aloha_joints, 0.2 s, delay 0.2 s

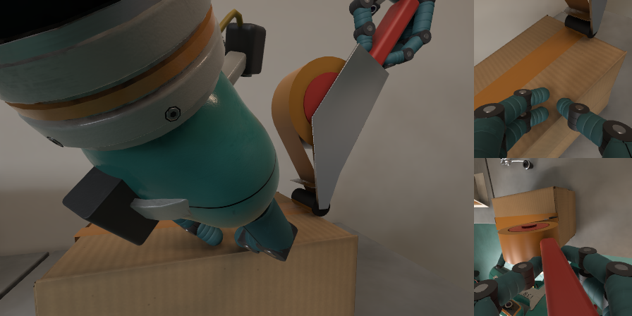R joints 109 105 -72 99 -47 94 -47, 381 -355 401, 10 43 -90, -25 -86 -44, 15, tips 0 -17 145, 12 16 146, -12 16 147. L joints 107 30 -85 132 -143 75 -15, 355 -127 213, 57 -51 -64, -79 -55 -27, 8, tips 0 13 145, 12 -12 147, -12 -12 146. Torso joints 472. Base. Camera 187 -43 289, 88 -47 -9, -47 -88 0
[1.864, 0.528, -1.490, 2.312, -2.492, 1.314, -0.255, 0.06, 0.000, 0.013, 0.145, 0.012, -0.012, 0.147, -0.012, -0.012, 0.146, 1.899, 1.837, -1.257, 1.732, -0.814, 1.642, -0.818, 0.12, 0.000, -0.017, 0.145, 0.012, 0.016, 0.146, -0.012, 0.016, 0.147, 0.472, 0.000, 0.000, 0.000]

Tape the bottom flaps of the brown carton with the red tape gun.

[1.854, 0.531, -1.501, 2.306, -2.492, 1.307, -0.256, 0.09, 0.000, 0.013, 0.145, 0.012, -0.012, 0.146, -0.012, -0.018, 0.149, 1.805, 1.957, -1.311, 1.643, -0.648, 1.592, -1.061, 0.00, 0.000, 0.014, 0.129, 0.012, -0.007, 0.135, -0.012, -0.011, 0.133, 0.472, 0.000, 0.000, 0.000]
